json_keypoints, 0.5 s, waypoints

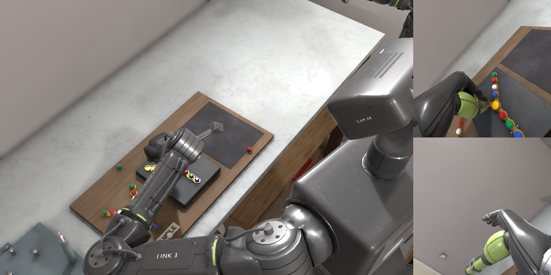R 366 -256 489, 30 95 6, 95 -30 7, 96, tips 15 -12 123, 21 106 124, 4 106 125, -13 107 122, -28 104 102. L 479 125 56, 2 0 -100, -100 7 -2, 0, tips 14 -40 124, 17 -51 125, 6 -44 66, -10 -42 59, -21 -41 53. Camera -157 536 1093, 48 -41 -78, -65 -76 0
{"right": {"points": [330.3, -370.5, 481.4, 310.8, -238.7, 484.8, 421.1, -273.7, 493.4], "thumb": [14.9, -12.0, 123.1], "index": [21.1, 105.6, 124.2], "middle": [3.9, 106.3, 125.3], "ring": [-12.6, 106.7, 121.6], "little": [-28.2, 104.3, 102.2]}, "left": {"points": [476.6, 125.9, 176.1, 468.7, 126.1, 55.9, 488.6, 124.7, 56.3], "thumb": [14.1, -39.7, 123.9], "index": [17.4, -50.5, 125.3], "middle": [6.1, -44.1, 66.0], "ring": [-9.7, -42.1, 58.5], "little": [-21.1, -40.8, 53.4]}}

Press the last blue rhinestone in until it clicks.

{"right": {"points": [334.1, -370.6, 480.6, 314.7, -238.8, 483.9, 425.0, -273.8, 492.4]}, "left": {"points": [462.5, 141.2, 191.8, 451.6, 139.0, 71.9, 471.5, 137.2, 71.8], "thumb": [15.5, -39.5, 123.6], "index": [16.9, -52.9, 125.0], "middle": [6.1, -43.8, 68.7], "ring": [-10.2, -41.8, 60.6], "little": [-20.5, -41.1, 54.6]}}
